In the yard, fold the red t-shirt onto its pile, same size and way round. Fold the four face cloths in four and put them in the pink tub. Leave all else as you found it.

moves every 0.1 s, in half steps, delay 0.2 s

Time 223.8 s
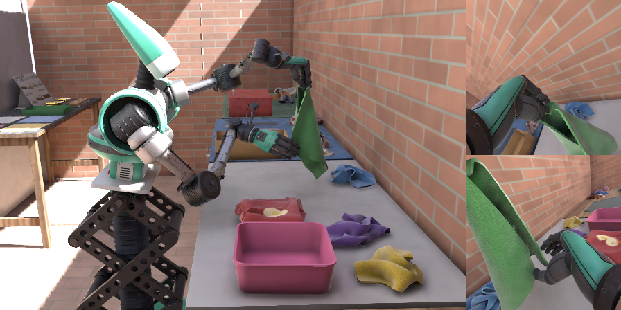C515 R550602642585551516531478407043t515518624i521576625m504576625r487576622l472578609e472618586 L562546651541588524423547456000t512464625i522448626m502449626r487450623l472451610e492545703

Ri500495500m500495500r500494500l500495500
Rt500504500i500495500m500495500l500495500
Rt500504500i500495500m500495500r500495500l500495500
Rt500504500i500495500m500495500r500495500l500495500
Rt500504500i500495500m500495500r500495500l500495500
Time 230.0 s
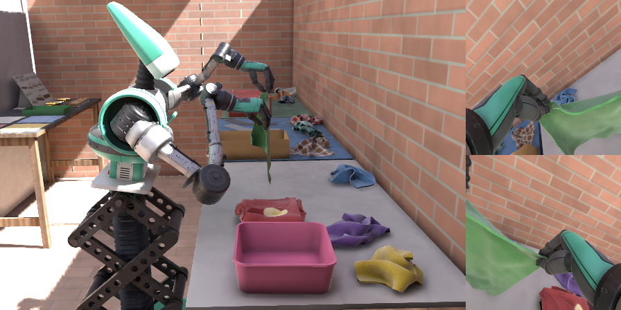C515 R524577633547585524588454490000t517539625i522551626m505547625r487547622l472549609e481606561 L529556686538593497408538510000t513464625i522449626m502449626r487451622l472451610e451560756

R478476509479476508500 L466530521499518503500
R479478508479476508500 L466532521500518504500
R480480510481478507500 L469530518500516504500
R483482511486482507500e519466506 L473526513499514503500
R486486509487486506500e516464497 L478522510499510503500
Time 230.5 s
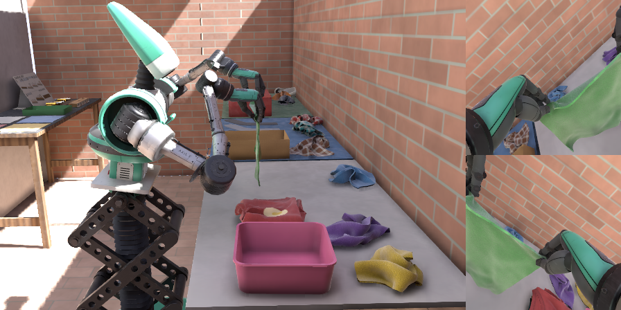C515 R518572635538591517590460517000t518539625i522551626m505546625r487547622l472549609e486599564 L520564691535593492410536525000t514464625i522449626m502449626r487451622l472451610e429560761

R491490504491490504500e512470492 L484516508498508501500
R495496503495494503500
R498498501
L500498500
hold
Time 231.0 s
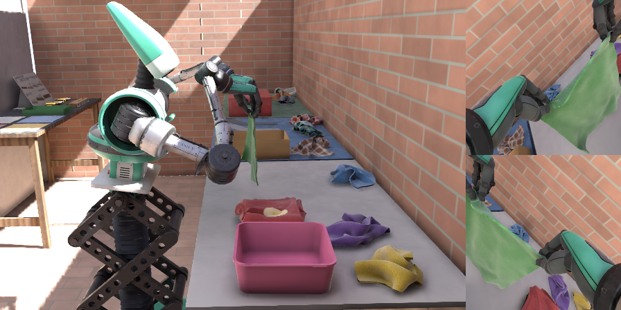C515 R514569636532594511589466531000t518540625i522551626m505546625r487547622l472549609e490592564 L515569693533594488412535532000t514464625i522449626m502449626r487452622l472451610e417558761

hold
hold
hold
L500500500
hold
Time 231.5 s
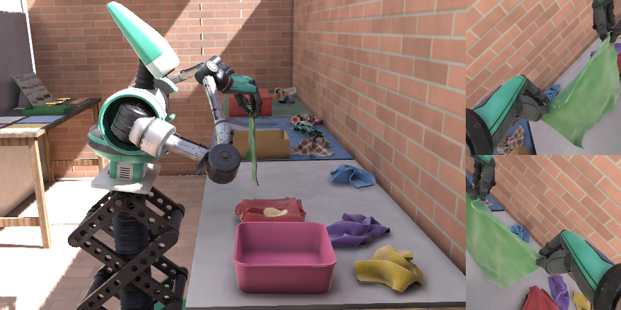C515 R514569636532594511589466532000t518540625i522551626m505546625r487547622l472549609e490592565 L515569693533594488412535532000t514464625i522449626m502449626r487452622l472451610e417558761

hold
hold
hold
hold
hold
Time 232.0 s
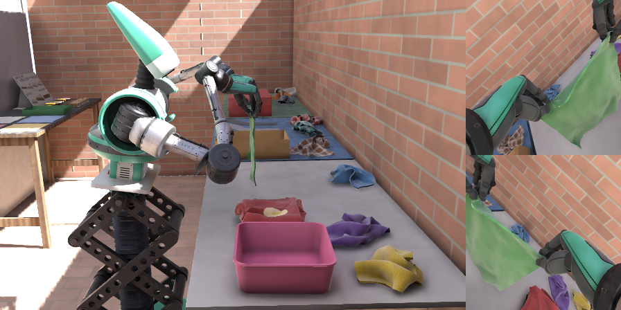C515 R514569636532594511589466532000t518540625i522551626m505546625r487547622l472549609e490592565 L515569693533594488412535532000t514464625i522449626m502449626r487452622l472451610e417558761

hold
hold
hold
hold
hold
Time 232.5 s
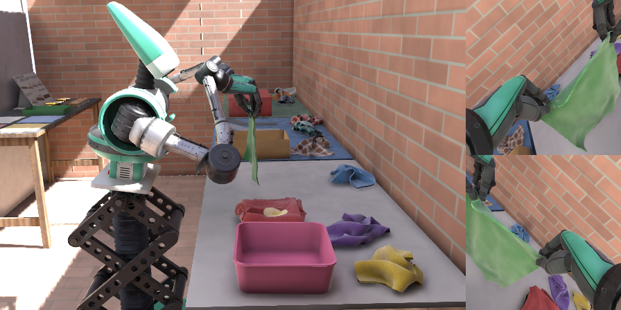C515 R514569636532594511589466532000t518540625i522551626m505546625r487547622l472549609e490592565 L515569693533594488412535532000t514464625i522449626m502449626r487452622l472451610e417558761

hold
hold
hold
hold
hold
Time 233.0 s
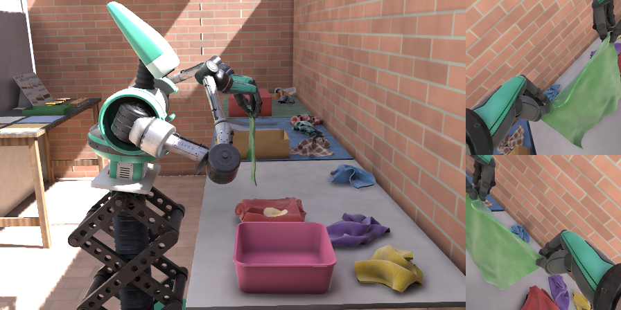C515 R514569636532594511589466532000t518540625i522551626m505546625r487547622l472549609e490592565 L515569693533594488412535532000t514464625i522449626m502449626r487452622l472451610e417558761

hold
hold
hold
hold
hold
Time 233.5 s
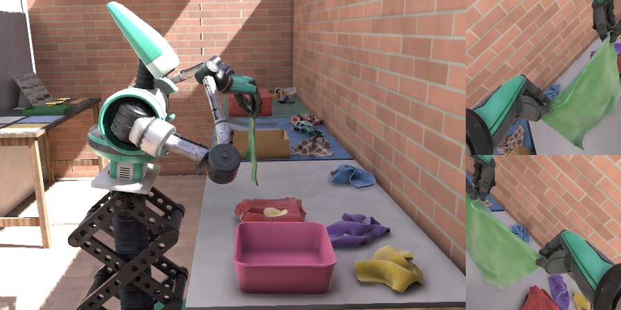C515 R514569636532594511589466532000t518540625i522551626m505546625r487547622l472549609e490592565 L515569693533594488412535532000t514464625i522449626m502449626r487452622l472451610e417558761

hold
hold
hold
hold
R502512499e498498483 L500512500501502502500
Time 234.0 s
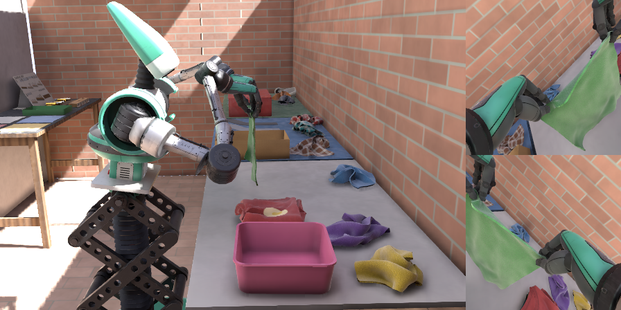C515 R514569636532594511589466532000t518540625i522551626m505546625r487547622l472549609e490592565 L515569693533594488412535532000t514464625i522449626m502449626r487452622l472451610e417558761

R504526500e495494467 L503526501502502504500
R508536498499500503500e492492457 L508538498502500504500
R511540499498498505500e491494458 L513542498502500504500
R515544499e487506469 L515544499502500504500
R521544501500500504500e485516478 L520544499502500504500
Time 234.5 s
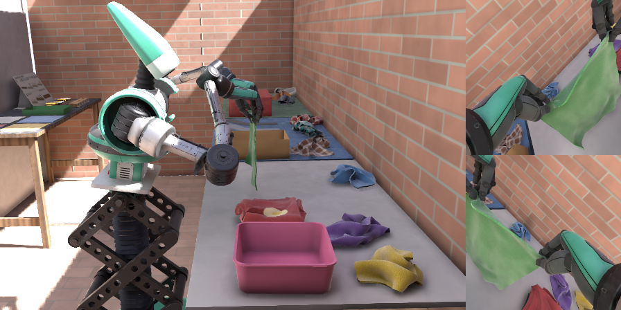C515 R516574636531594511589467532000t518540625i522551626m505546625r487547622l472549609e489591559 L516575693530595489411532533000t514464625i522449626m502449626r487452622l472451610e417558761

R527540500500500504500 L527542500502500504500
R533538499498500505500 L534540501502500504500
R539536499 L538536500502500504500
R542536500499500503500 L539536499502500504500
R539536499499500503500 L539534499502500504500
